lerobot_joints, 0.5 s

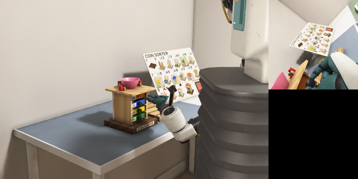R joints -23 13 83 -82 -82 -148, 258 -478 146, 71 -70 3, -70 -71 -2, 7, tips 15 32 125, 15 64 125, 7 44 67, -10 41 59, -21 40 54. Torso joints 443. Base. Camera 349 850 516, -1 -97 -24, -100 2 -1
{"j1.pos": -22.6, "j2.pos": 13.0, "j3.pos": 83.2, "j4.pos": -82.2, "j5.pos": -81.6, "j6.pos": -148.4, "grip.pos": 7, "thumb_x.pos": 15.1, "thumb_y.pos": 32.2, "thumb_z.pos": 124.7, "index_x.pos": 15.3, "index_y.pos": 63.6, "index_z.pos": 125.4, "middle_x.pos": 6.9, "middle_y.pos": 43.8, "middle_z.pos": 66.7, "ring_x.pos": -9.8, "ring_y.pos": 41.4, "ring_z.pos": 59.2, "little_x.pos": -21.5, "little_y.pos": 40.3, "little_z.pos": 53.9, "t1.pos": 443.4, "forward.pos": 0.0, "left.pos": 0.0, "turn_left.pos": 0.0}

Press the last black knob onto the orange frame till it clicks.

{"j1.pos": -19.7, "j2.pos": 14.5, "j3.pos": 80.4, "j4.pos": -80.3, "j5.pos": -79.5, "j6.pos": -150.7, "grip.pos": 0, "thumb_x.pos": 15.4, "thumb_y.pos": 39.2, "thumb_z.pos": 123.0, "index_x.pos": 16.2, "index_y.pos": 56.8, "index_z.pos": 123.8, "middle_x.pos": 6.9, "middle_y.pos": 43.8, "middle_z.pos": 66.6, "ring_x.pos": -9.9, "ring_y.pos": 41.6, "ring_z.pos": 59.0, "little_x.pos": -20.5, "little_y.pos": 40.6, "little_z.pos": 54.5, "t1.pos": 443.4, "forward.pos": -0.1, "left.pos": 0.1, "turn_left.pos": 0.0}
